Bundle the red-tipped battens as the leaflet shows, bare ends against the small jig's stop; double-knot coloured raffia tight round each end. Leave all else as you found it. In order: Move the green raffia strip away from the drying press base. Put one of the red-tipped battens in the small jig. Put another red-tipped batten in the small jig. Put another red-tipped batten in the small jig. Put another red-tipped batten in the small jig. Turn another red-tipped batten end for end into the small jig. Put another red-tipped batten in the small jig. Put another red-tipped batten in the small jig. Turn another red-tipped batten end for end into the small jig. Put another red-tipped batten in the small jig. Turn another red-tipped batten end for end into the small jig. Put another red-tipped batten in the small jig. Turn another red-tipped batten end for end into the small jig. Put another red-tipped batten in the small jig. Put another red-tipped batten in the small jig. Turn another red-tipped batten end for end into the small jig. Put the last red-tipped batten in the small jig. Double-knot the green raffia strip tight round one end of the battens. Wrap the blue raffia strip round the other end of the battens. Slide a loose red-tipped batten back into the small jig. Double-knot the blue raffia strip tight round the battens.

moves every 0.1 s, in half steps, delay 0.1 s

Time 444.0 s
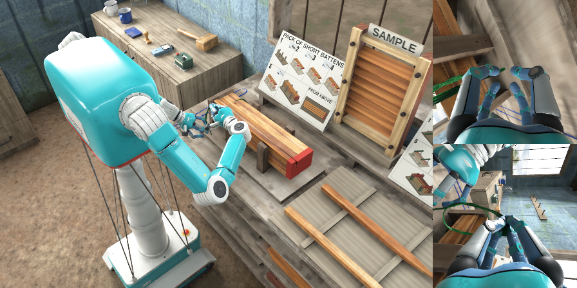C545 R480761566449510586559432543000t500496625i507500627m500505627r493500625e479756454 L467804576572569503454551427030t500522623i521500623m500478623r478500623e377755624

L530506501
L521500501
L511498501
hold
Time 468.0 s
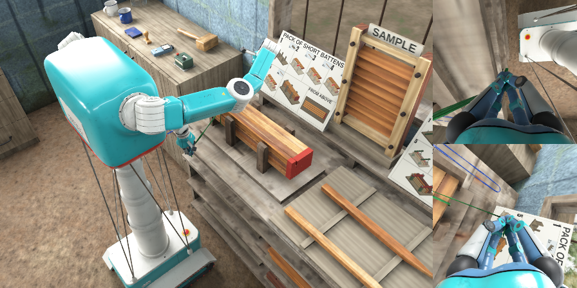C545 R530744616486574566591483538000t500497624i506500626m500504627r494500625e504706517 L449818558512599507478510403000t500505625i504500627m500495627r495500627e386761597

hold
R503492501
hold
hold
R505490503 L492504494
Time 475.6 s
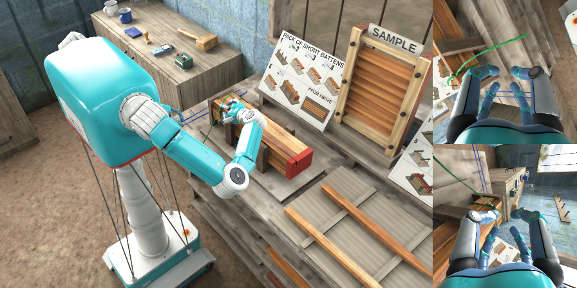C545 R495759560453538580550437559030t500478623i522500623m500522623r478500623e496739450 L439786570564577503449545427031t500522623i522500623m500478623r478500623e369753631

R470482518479472467500 L487484517515540514500
R466478526474468460500 L485480524518548517500
R468480523476470459500 L485480524518550517500e527426557
R464478520476470459500 L483480518518550515500e529422552
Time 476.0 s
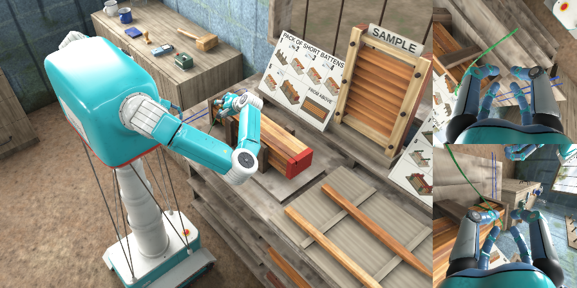C545 R489756564450559563523438576030t500478623i522500623m500522623r478500623e504731458 L437784574556583494427546450031t500522623i522500623m500478623r478500623e373745639

R462478520474470460500 L485480518518548515500
R464480524474468460500 L483480520518548517500
R466478524477468461500 L486478521518548517500
R465478522477470461500 L485480519518548517500
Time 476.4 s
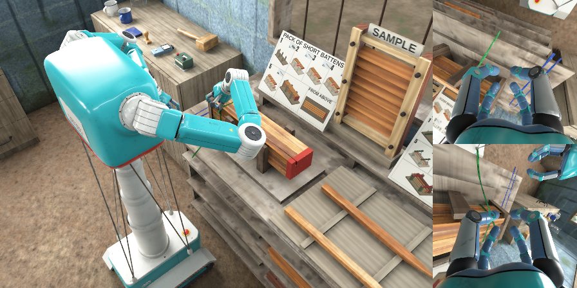C545 R482753569460583539486453587030t500478623i522500623m500522623r478500623e511720475 L433780579542590488410541487031t500522623i522500623m500478623r478500623e379728649

R462480520476470459500 L485480518518548517500
R461480523474468460500 L483480520518548515500
R461480523475468462500 L483480520518548515500
R461480523477470461500 L485480519518548517500
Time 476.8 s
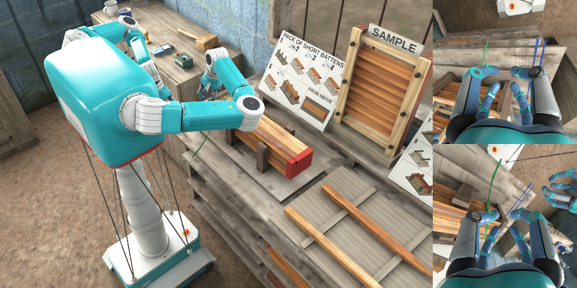C545 R475749574480597514455478587030t500478623i522500623m500522623r478500623e512709497 L429776583527596488408529526031t500522623i522500623m500478623r478500623e384713653

R464482520480472462500 L485480518520548517500e531438498
R478488509486482477500 L485480518520548517500
R492494502495494491500 L485480518518548517500
L487482517518548517500
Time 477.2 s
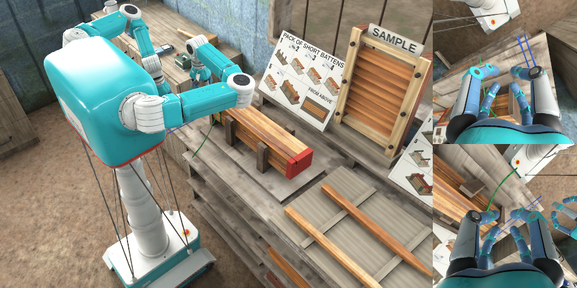C545 R470747577500600500439500579030t500478623i522500623m500522623r478500623e506700515 L426773588511599495421512561031t500522623i522500623m500478623r478500623e390700653

R499496498 L485482518518548515500
L483480518518548515500
L481480519519548515500
L479476528517542513500
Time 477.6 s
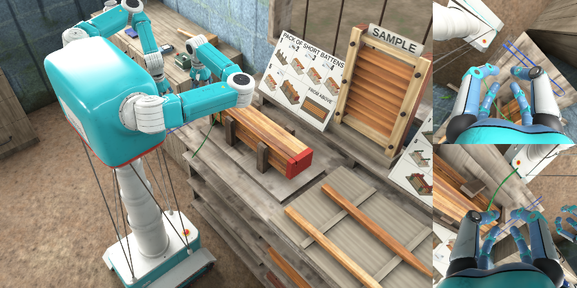C545 R470746577500600500439500579030t500478623i522500623m500522623r478500623e506700515 L422769592500600506448494585031t500522623i522500623m500478623r478500623e395691651

L475470540513532513500
L468462559504510505500
L464458572495490497500
L463456579490480495500
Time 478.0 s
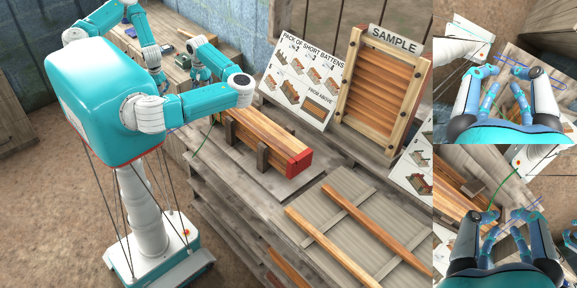C545 R470746577500600500439500579030t500478623i522500623m500522623r478500623e506700515 L418763601495599514464486592031t500522623i522500623m500478623r478500623e390683654

L463456579490478495500
L462456577492478496500e376458519
L462456577492480496500
L463456579492480494500
